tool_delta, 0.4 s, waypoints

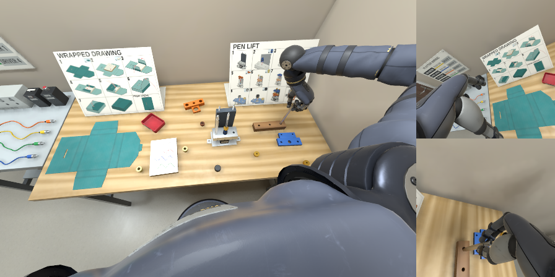R 361 488 432, -4 100 2, 91 5 -41, 4, tips 16 35 125, 21 54 125, 5 54 123, -10 40 66, -22 39 59. L -485 184 237, 0 100 0, 36 0 -93, 96, tips 15 12 123, 23 -106 124, 6 -106 125, -10 -40 66, -21 -39 59. Base. Head -21 61. Camera 642, 0 87 49, 100 0 0

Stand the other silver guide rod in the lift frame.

R441431473500500500496t499510497i500497499m500495497r500500499l500500500 L499500500t500500500i499500500m500500500r500500500l501500501 B500500500 E500500
